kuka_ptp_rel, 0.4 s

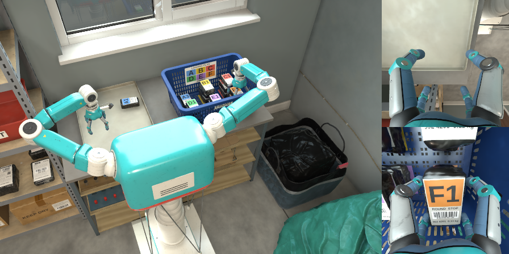R joints 95 104 -103 93 -73 76 -41, 392 -588 121, 0 0 -100, -72 -69 0, 100, tips 0 -58 124, 55 0 124, 0 55 124, -56 0 124. L joints 90 72 -62 123 -73 96 -63, 377 237 203, 0 1 -100, -72 -70 -1, 100, tips 0 57 123, 57 0 123, 0 -57 123, -57 0 123. Torso joints 336. Base. Camera -848 212 1447, 62 -25 -75, -37 -93 0

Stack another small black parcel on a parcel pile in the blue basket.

R: PTP_REL {A1 -1.08, A2 -0.48, A3 -0.47, A4 0.00, A5 -0.21, A6 -1.74, A7 0.34}
R: GRIP(84.9)
R: SET_middle({middle_x -0.5, middle_y 1.2, middle_z 0.1})
R: SET_ring({ring_x 1.0, ring_y 0.0, ring_z 0.0})
L: PTP_REL {A1 0.03, A2 -0.11, A3 -0.04, A4 -0.09, A5 -0.02, A6 0.03, A7 0.02}
